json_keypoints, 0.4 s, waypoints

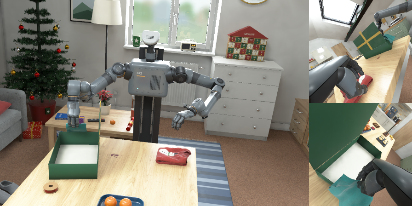R 598 -388 153, -21 -4 -98, 96 16 -21, 0, tips 17 45 120, 25 58 124, 6 57 123, -13 54 121. L 455 204 124, 33 -36 -87, -68 56 -48, 27, tips 17 -25 124, 25 -69 124, 6 -69 124, -15 -69 121. Base. Camera 2262 75 917, -94 -1 -34, -4 100 7
{"right": {"points": [623.4, -383.9, 269.9, 588.4, -390.0, 154.9, 607.6, -386.7, 150.6], "thumb": [16.9, 45.3, 120.2], "index": [24.5, 58.5, 124.0], "middle": [5.6, 56.6, 123.2], "ring": [-13.2, 53.5, 121.1]}, "left": {"points": [416.1, 247.9, 228.8, 439.2, 217.7, 112.5, 471.3, 191.3, 135.4], "thumb": [17.0, -24.7, 123.7], "index": [25.5, -68.7, 124.4], "middle": [5.6, -68.7, 124.4], "ring": [-14.5, -68.8, 121.0]}, "base": [0.0, 0.0, 0.000]}

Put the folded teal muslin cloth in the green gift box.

{"right": {"points": [632.5, -382.3, 262.9, 596.4, -387.8, 148.1, 615.7, -384.6, 143.7], "thumb": [20.4, 64.1, 110.4], "index": [23.6, 42.7, 117.4], "middle": [5.6, 50.3, 120.3]}, "left": {"points": [416.2, 247.9, 228.7, 439.3, 217.7, 112.5, 471.4, 191.3, 135.3], "thumb": [17.2, -24.1, 123.5], "index": [25.8, -68.7, 124.4], "middle": [5.6, -68.3, 124.3], "ring": [-14.7, -68.0, 121.0]}}
